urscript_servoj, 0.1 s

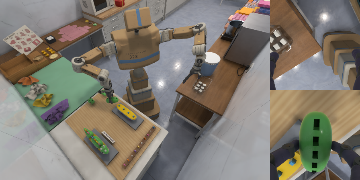R joints 109 55 -118 119 -73 2 -14, 329 -355 941, 1 0 -100, -97 24 -1, 50, tips 0 -33 146, 0 33 146. L joints 123 38 -126 88 -76 25 -135, 431 358 1042, 0 0 -100, 0 -100 0, 126, tips 0 75 146, 0 -74 147. Torso joints 545. Base. Camera 1040 -281 1915, -60 13 -79, 28 96 -7
servoj([1.8971, 0.9654, -2.0657, 2.0815, -1.2786, 0.0337, -0.2474]) # right
rq_move(154) # right
set_thumb([0.000, -0.033, 0.146]) # right
set_index([0.000, 0.033, 0.146]) # right
servoj([2.1440, 0.6633, -2.2001, 1.5388, -1.3242, 0.4398, -2.3502]) # left
rq_move(0) # left
set_thumb([0.000, 0.075, 0.146]) # left
set_index([0.000, -0.074, 0.147]) # left
set_torso([0.545])
set_base([0.000, 0.000, 0.0000])

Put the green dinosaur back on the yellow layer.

servoj([1.8948, 0.7709, -2.0413, 1.8784, -1.2648, 0.1304, 0.0693]) # right
rq_move(184) # right
set_thumb([0.000, -0.005, 0.137]) # right
set_index([0.000, -0.008, 0.130]) # right
servoj([2.1464, 0.6656, -2.1992, 1.5423, -1.3253, 0.4399, -2.3491]) # left
